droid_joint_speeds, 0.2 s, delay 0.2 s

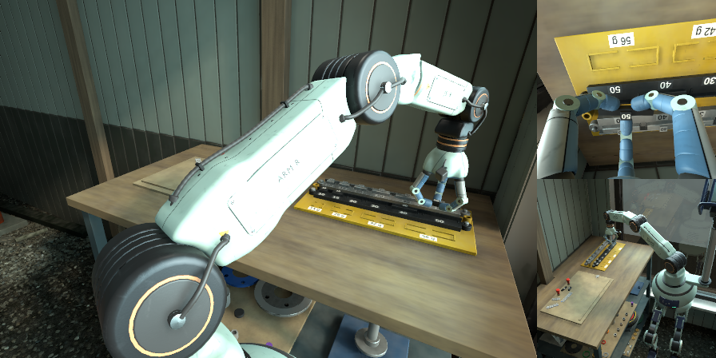R joints 116 59 50 11 77 -83, -318 -607 55, 1 1 -100, 81 -59 0, 22, tips 0 -19 132, 15 7 132, -18 10 132. Torso joints 166. Base. Camera -267 170 414, 43 -81 -40, -88 -47 0

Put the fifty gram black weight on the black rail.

[0.01, 0.04, -0.03, 0.00, -0.01, -0.05, 0.95, 0.000, 0.000, 0.000, 0.000, 0.000, 0.000, 0.000, 0.000, 0.000, 0.000, 0.000, 0.000, 0.00]
